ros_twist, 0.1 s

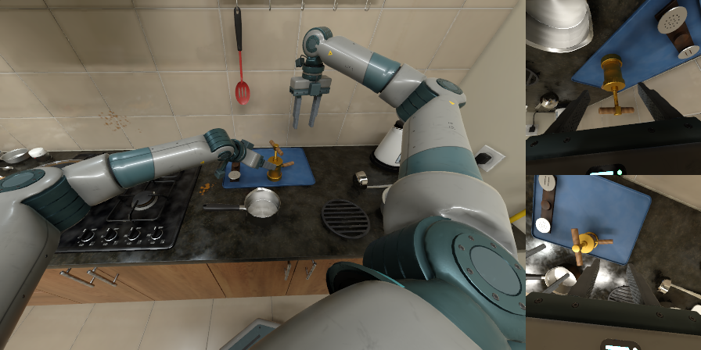R 573 -534 277, 0 1 -100, -35 -94 -1, 56. L 585 -346 163, 24 -69 -68, 95 32 0, 100. Head -33 43. Camera 125 -49 605, 61 -40 -69, -55 -84 0

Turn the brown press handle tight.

finished: true
